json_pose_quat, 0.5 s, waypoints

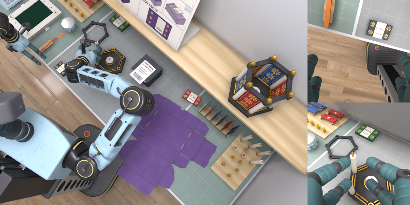R 488 77 193, 74 29 -61, 37 -93 0, 21, tips 19 -19 131, 19 19 132, -19 18 131, -19 -19 132. L 326 323 189, 0 0 -100, 0 -100 0, 112, tips 19 66 131, 19 -66 131, -19 -66 131, -19 66 131. Base. Camera 162 -431 1154, 24 14 -96, 50 -87 0
{"right": {"position": [0.488, 0.077, 0.193], "rotation": [0.082, -0.882, -0.167, -0.433], "gripper": 0.021, "thumb": [0.019, -0.019, 0.131], "index": [0.019, 0.019, 0.132], "middle": [-0.019, 0.018, 0.131], "ring": [-0.019, -0.019, 0.132]}, "left": {"position": [0.326, 0.323, 0.189], "rotation": [0.001, 1.000, 0.000, -0.001], "gripper": 0.112, "thumb": [0.019, 0.066, 0.131], "index": [0.019, -0.066, 0.131], "middle": [-0.019, -0.066, 0.131], "ring": [-0.019, 0.066, 0.131]}, "base": [0.000, 0.000, 0.000]}

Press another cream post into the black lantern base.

{"right": {"position": [0.503, -0.056, 0.205], "rotation": [0.049, -0.888, -0.101, -0.447], "gripper": 0.022, "index": [0.019, 0.020, 0.132], "middle": [-0.019, 0.019, 0.131]}, "left": {"rotation": [0.000, 1.000, 0.000, -0.001]}, "base": [0.000, 0.001, -0.001]}
